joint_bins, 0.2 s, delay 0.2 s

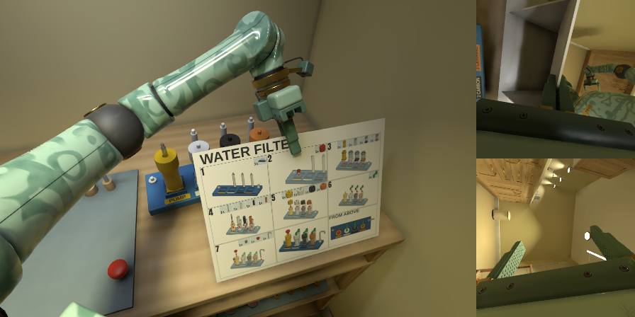R joints 6 22 -120 35 -64 108 -149, -191 -203 744, -79 54 29, 0 -47 88, 110. L joints 76 19 -55 78 137 -122 -133, 494 35 1105, -24 -48 -84, -72 -49 49, 3. Torso joints 384. Base. Camera 127 27 1424, 67 23 -71, 33 -94 0

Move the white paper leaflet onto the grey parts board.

128 128 128 128 128 128 128 255 141 127 126 124 141 122 135 0 128 128 128 128
